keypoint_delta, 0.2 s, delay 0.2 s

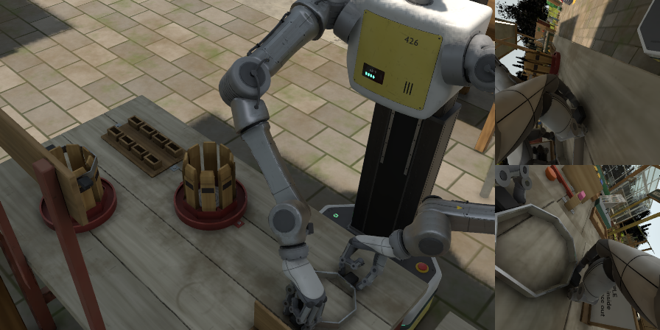R 118 1032 651, -28 93 -23, 63 0 -77, 24, tips 14 22 135, 16 78 135, 7 47 80, -11 43 72. L 258 1033 765, -42 84 -34, 63 0 -77, 24, tips 14 -22 134, 16 -79 135, 7 -47 80, -11 -44 71. Base. Camera 1048, 0 66 75, 100 -1 0

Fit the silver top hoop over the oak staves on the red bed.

R500501499507499494494500509t501507500i500495500m500500501r500500500 L500501500495500505505500493t501495500i500505500m500500500r500500500 B500500500
